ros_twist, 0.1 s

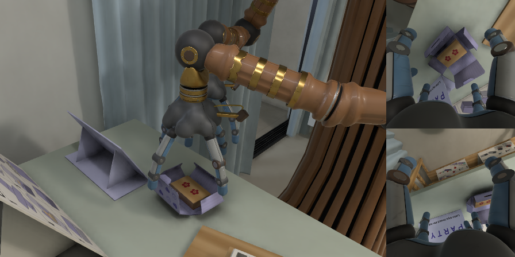R 507 -192 73, 20 16 -97, 75 61 26, 195, tips 0 -110 179, 110 0 179, 0 109 179, -110 0 179. L 643 -35 99, 0 0 -100, -12 99 0, 195, tips 0 109 179, 109 0 179, 0 -110 179, -110 0 179. Camera 1006 492 568, -50 -71 -50, -83 55 4

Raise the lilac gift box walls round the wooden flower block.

right_twist: {linear: {x: 0.000, y: 0.000, z: 0.000}, angular: {x: 0.00, y: 0.00, z: 0.00}}
right_gripper: {position: 0.195}
right_thumb: {thumb_x: 0.000, thumb_y: 0.000, thumb_z: 0.000}
right_index: {index_x: 0.000, index_y: 0.000, index_z: 0.000}
right_middle: {middle_x: 0.000, middle_y: 0.000, middle_z: 0.000}
right_ring: {ring_x: 0.000, ring_y: 0.000, ring_z: 0.000}
left_twist: {linear: {x: 0.001, y: 0.009, z: -0.090}, angular: {x: 0.00, y: 0.00, z: 0.00}}
left_gripper: {position: 0.195}
left_thumb: {thumb_x: 0.000, thumb_y: 0.000, thumb_z: 0.000}
left_index: {index_x: 0.000, index_y: 0.000, index_z: 0.000}
left_middle: {middle_x: 0.000, middle_y: 0.000, middle_z: 0.000}
left_ring: {ring_x: 0.000, ring_y: 0.000, ring_z: 0.000}
